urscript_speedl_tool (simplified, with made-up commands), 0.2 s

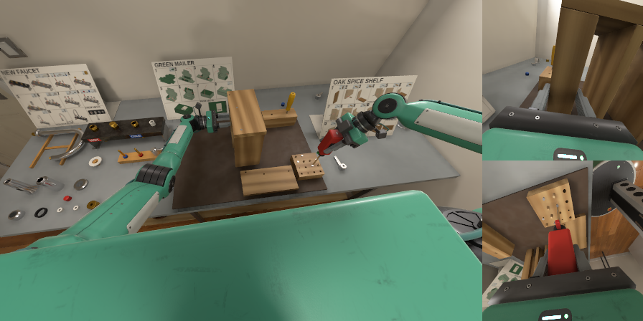R 323 494 372, -51 86 -2, 3 0 -100, 42. L -52 581 601, 99 0 14, 14 0 -99, 50. Base. Head -9 58. Camera 706, 0 85 52, 100 0 0

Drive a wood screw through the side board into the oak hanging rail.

right: speedl(in_tool([0.013, 0.000, 0.019, 0.00, 0.00, 0.00]), a=5)
right: rq_move(181)
left: speedl(in_tool([0.000, 0.000, 0.000, 0.00, 0.00, 0.00]), a=5)
left: rq_move(164)
set_base([0.000, 0.000, 0.00])
set_head([0.00, 0.00])
